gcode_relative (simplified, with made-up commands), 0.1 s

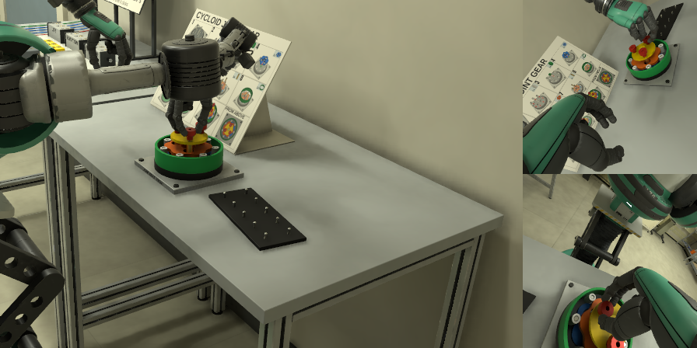R 477 -46 965, 0 0 -100, -97 24 0, 18, tips 15 30 124, 24 63 125, 7 63 126, -10 40 62, -21 40 55. L 431 263 1022, 0 0 -100, -74 67 0, 36, tips 15 -21 125, 24 -72 126, 6 -72 125, -10 -40 66, -21 -39 59. Base. Camera -217 -1182 1469, 56 71 -41, 80 -59 7

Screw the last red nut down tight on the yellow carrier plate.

T1 G91 G1 X-0.2 Y0.2 Z-0.5 A0.0 B0.1 C-10.7 S3.1
T1 M100 (ring) 0.0 0.0 -1.3
T2 G91 G1 X0.0 Y0.0 Z0.0 A0.0 B0.0 C0.0 S36.4
